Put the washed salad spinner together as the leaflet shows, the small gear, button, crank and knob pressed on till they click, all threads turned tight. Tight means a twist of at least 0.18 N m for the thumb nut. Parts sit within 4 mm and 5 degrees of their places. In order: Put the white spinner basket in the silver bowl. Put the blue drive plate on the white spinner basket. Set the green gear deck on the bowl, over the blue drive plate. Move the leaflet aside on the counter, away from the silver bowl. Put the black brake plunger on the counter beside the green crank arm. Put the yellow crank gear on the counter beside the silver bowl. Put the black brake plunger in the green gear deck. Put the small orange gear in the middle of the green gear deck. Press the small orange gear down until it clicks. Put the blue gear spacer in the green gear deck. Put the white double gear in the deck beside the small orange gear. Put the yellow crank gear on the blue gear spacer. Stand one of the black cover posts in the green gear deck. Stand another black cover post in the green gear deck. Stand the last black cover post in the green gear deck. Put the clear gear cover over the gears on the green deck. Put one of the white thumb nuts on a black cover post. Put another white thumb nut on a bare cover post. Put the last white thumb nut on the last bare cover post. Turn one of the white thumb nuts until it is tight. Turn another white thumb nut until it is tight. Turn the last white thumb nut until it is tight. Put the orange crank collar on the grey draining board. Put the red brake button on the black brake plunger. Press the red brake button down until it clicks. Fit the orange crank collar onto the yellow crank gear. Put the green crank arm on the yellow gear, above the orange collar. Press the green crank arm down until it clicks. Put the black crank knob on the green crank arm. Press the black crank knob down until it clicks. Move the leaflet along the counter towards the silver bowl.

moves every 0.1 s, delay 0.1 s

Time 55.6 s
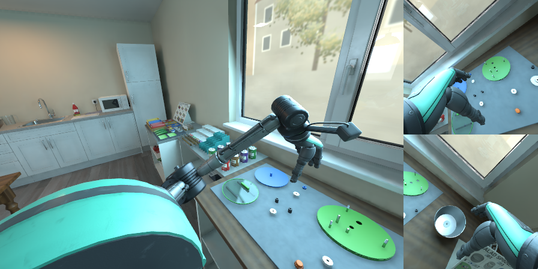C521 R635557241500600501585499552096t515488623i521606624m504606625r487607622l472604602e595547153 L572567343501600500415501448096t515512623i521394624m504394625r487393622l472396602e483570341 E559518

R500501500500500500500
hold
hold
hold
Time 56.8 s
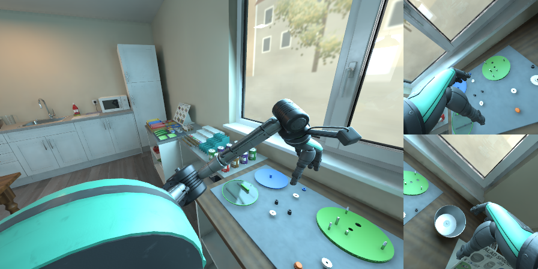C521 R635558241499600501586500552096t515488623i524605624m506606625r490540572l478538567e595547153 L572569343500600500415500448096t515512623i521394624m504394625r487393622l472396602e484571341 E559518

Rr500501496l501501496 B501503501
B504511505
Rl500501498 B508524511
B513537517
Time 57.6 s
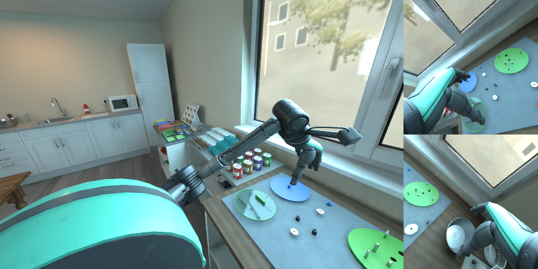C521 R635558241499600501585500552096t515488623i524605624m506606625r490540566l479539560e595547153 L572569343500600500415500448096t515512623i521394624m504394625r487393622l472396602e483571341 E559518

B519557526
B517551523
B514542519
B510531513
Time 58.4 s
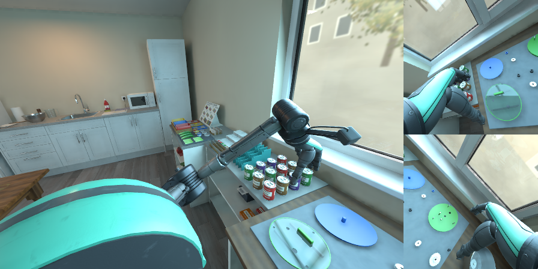C521 R636558241500600500585500552096t515488623i524605624m506606625r490540566l479539560e596547152 L572569343501600500415500448096t515512623i521394624m504394625r487393622l472396602e484570339 E559519

hold
hold
E499500
E488501
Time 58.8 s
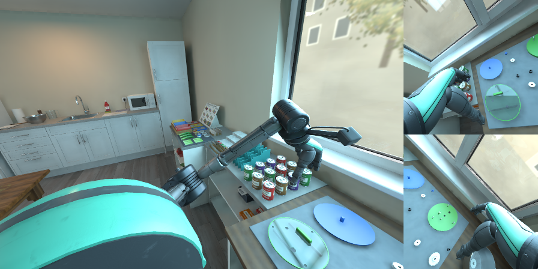C521 R635558241499600501585500552096t515488623i524605624m506606625r490540566l479539560e595547153 L572569343500600500415500448096t515512623i521394624m504394625r487393622l472396602e484571340 E559518

E467502
E440504
E411507
E385509
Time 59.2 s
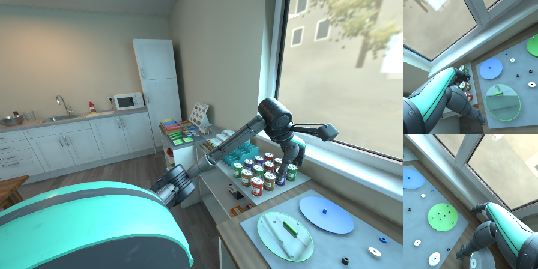C521 R633558255499600501580500560096t515488623i524605624m506606625r490540566l479539560e602547164 L560568350500600500420500439096t515512623i521394624m504394625r487393622l472396602e472570339 E553519

E362511
E344512
E330514
E322514
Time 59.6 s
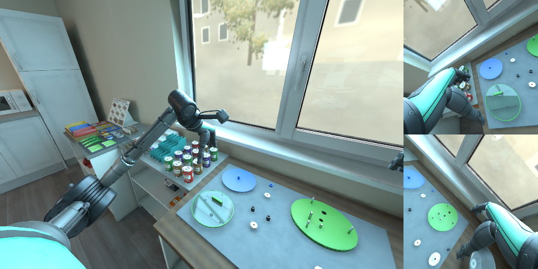C525 R602556319499600500538500592096t515488623i524605624m506606625r490540566l479539560e621545224 L490567364500600500462500408096t515512623i521394624m504394625r487393622l472396602e420569310 E523521

E320515
E323514
E332513
E347512
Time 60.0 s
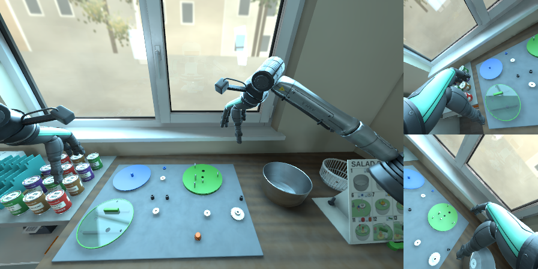C529 R513555365499600500465500594096t515488623i524605624m506606625r490540566l479539560e592544308 L400565322500600500535500406096t515512623i521394624m504394625r487393622l472396602e386568235 E480525

E367511
E391509
E419506
E449504
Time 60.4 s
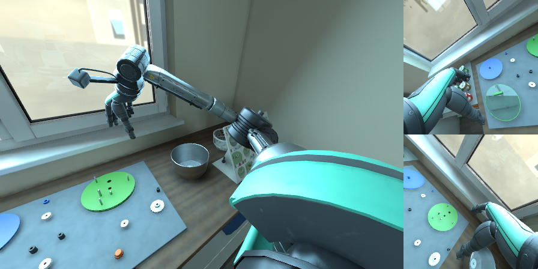C530 R434555349500600499419500558096t515488623i524605624m506606625r490540566l479539560e531544347 L365565250500600500582500442096t515512623i521394624m504394625r487393622l472396602e402567170 E445527

hold
hold
hold
hold
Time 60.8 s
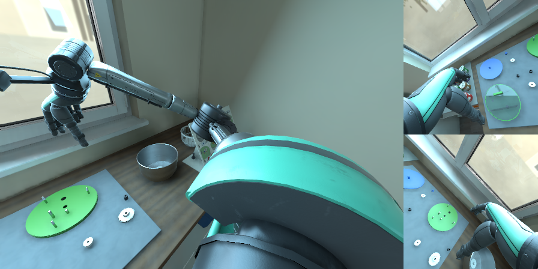C530 R414555336500600499410500543096t515488623i524605624m506606625r490540566l479539560e510544350 L363565226500600500590500457096t515512623i521394624m504394625r487393622l472396602e414567154 E435528

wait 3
R500500500
R498501498497501501500
R494503496493502503500
R490506493489503505500
R487507491485505506500
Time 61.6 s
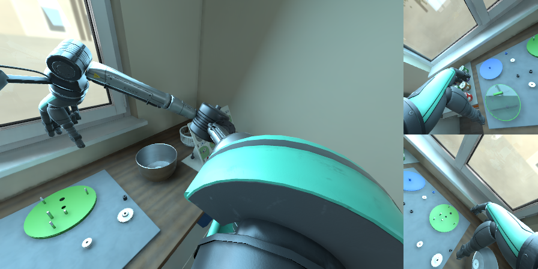C530 R412555334498600495410501544096t515488623i524605624m506606625r490540566l479539560e509544350 L363565226500600500591500458096t515512623i521394624m504394625r487393622l472396602e414567154 E435528

R484508489480507507500e502506500
R481508488475508509500e504507500
R478507488470511510500e506509500
R476505488466514511500e505512499
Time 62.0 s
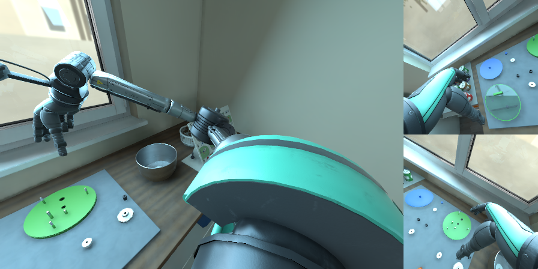C530 R405558329487594469414505551096t515488623i524605624m506606625r490540566l479539560e510547350 L364565226500600500591500458096t515512623i521394624m504394625r487393622l472396602e414567154 E435528

R475502491461516511500e504515498
R474499496456519511500e506516498
R474496505451522511500e508515498
R475494516447524511500e509516498
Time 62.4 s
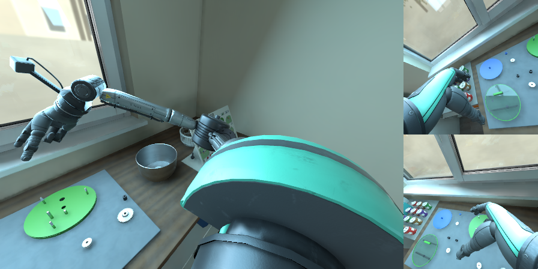C530 R394558324463562431425524561096t515488623i524605624m506606625r490540566l479539560e511553350 L363565226500600500591500458096t515512623i521394624m504394625r487393622l472396602e414567154 E435528

R477493530444527511500e509517497
R481496545441529510500e510517496
R487500560438531511500e511517496
R496509575436533512500
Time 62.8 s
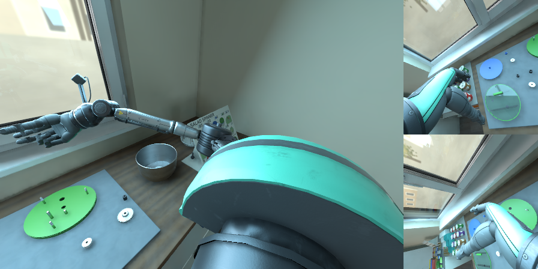C530 R383553335431494428441562552096t515488623i524605624m506606625r490540566l479539560e514559348 L363565226500600500591500458096t515512623i521394624m504394625r487393622l472396602e414567154 E435528

R508519589435536514500
R522524603433538517500
R537523612433538523500
R550512615435537530500e506516493
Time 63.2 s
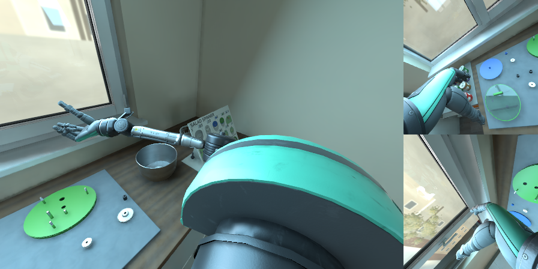C530 R385557373419442502442581510096t515488623i524605624m506606625r490540566l479539560e520566346 L364565226500600500591500458096t515512623i521394624m504394625r487393622l472396602e414567154 E435528

R559499610438534538500e501511494
R567487603443532546500e497504497
R573485592449531552500e495501499
R579490580454532555500e494498501
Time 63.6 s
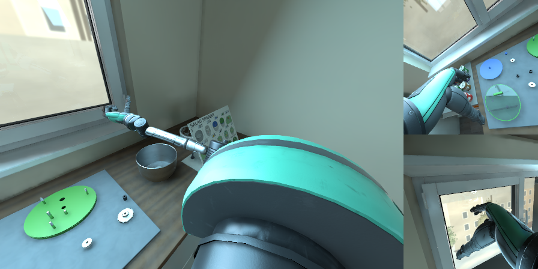C530 R410559422470453583408537488096t515488623i524605624m506606625r490540566l479539560e520571344 L363565226500600500591501458096t515512623i521394624m504394625r487393622l472396602e414567154 E435528

R580497566459532556500e494497502
R579505551465532556500e495495502
R574512538470532554500e495495502
R567517526474531551500e495495502
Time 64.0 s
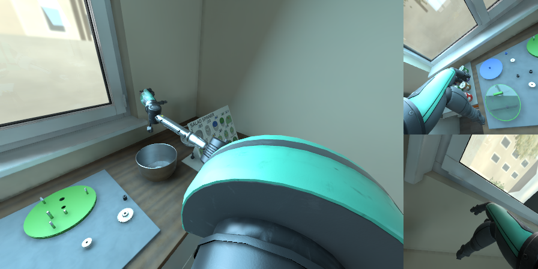C530 R445561451528513595412465531096t515488623i524605624m506606625r490540566l479539560e519569345 L363565226500600500591500458096t515512623i521394624m504394625r487393622l472396602e414567154 E435528

R558522516477530548500e495496502
R550523508480530543500e495494502
R542523502483528538500e495495502
R534521497486526533500e496496501
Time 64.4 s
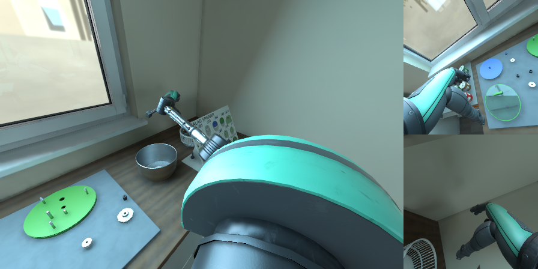C530 R470573458536566566470441575096t515488623i524605624m506606625r490540566l479539560e518567346 L363565226500600500591500458096t515512623i521394624m504394625r487393622l472396602e414567154 E435528

R527519495488523528500e496496501
R521516494490520523500e497496501
R516513494492517518500e497497501
R511510494494513513500e498498501
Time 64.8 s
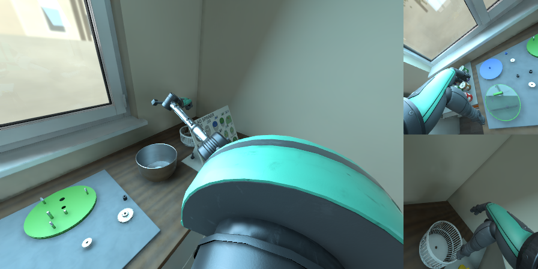C530 R481582455521588542521454586096t515488623i524605624m506606625r490540566l479539560e517566346 L363565226500600500591500458096t515512623i521394624m504394625r487393622l472396602e414567154 E435528

R507507496496509509500e498498501
R503503497498505505500
hold
hold
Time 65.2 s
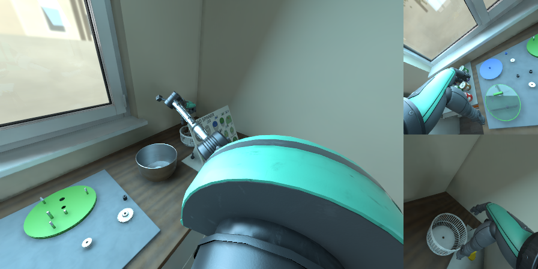C530 R484586453513593534539464585096t515488623i524605624m506606625r490540566l479539560e516566346 L363565226500600500591500458096t515512623i521394624m504394625r487393622l472396602e414567154 E435528

hold
R500501500 L500501500
R500506500e497508499 L500506500e499508502
R500514500500500499500e495519499 L500515500e498519504
R499523500e494529499 L499524500500500499500e497528504
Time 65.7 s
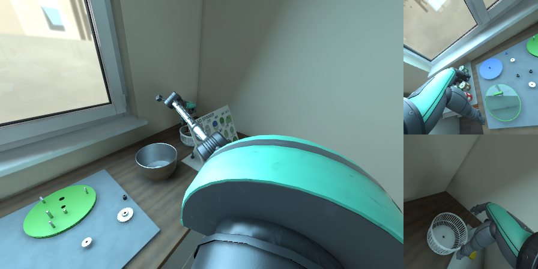C530 R484586453513593533539464585096t515488623i524605624m506606625r490540566l479539560e516565346 L364566226500600500591500458096t515512623i521394624m504394625r487393622l472396602e415567154 E435528

R499528501e494532499 L498528501e497530503
R499527501e495531499 L499527501e497529502
R500522500500500500500e496529500 L500522500e496527502
R501520499e497528501 L501520499e495526503
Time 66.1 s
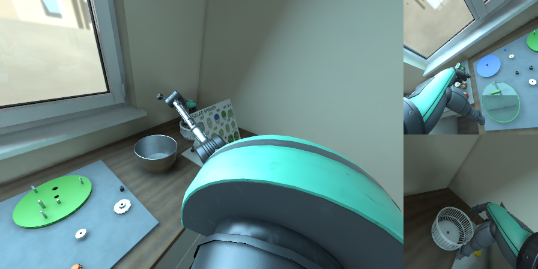C531 R488588451514593533539464585096t515488623i524605624m506606625r490540566l479539560e518568343 L367567225500600500590500457096t515512623i521394624m504394625r487393622l472396602e418569153 E435528

R501520499e497529501 L501520499e495525503
R500520500e496529501 L500520500e494525503
R499519500e494530500 L500520500e494526503
R500516500e493530500 L501516500e493525505
